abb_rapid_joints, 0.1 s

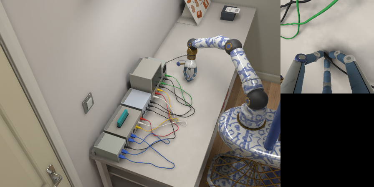R joints 55 64 35 64 -16 73 55, 524 -273 837, -5 35 -94, 14 -92 -35, 15, tips 0 -19 146, 12 6 146, -12 6 146. Torso joints 513. Base. Camera 68 1230 2287, 35 -61 -71, -90 -43 -8
MoveAbsJ [54.6,63.6,35.2,64.2,-16.3,72.9,55.2], vmax, fine, tool0;
g_MoveTo 14.5;
Set_thumb [0.0,-19.2,146.5];
Set_index [11.8,6.4,146.4];
Set_middle [-11.6,6.3,146.4];
Set_torso [512.8];
Set_base [0.0,0.0,0.0];

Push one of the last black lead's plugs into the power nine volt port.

MoveAbsJ [54.7,66.1,35.7,60.5,-14.9,76.5,53.7], vmax, fine, tool0;
g_MoveTo 0.0;
Set_thumb [0.0,-15.2,145.0];
Set_index [8.7,4.5,144.4];
Set_middle [-7.8,4.4,144.4];
Set_base [0.1,0.0,0.0];
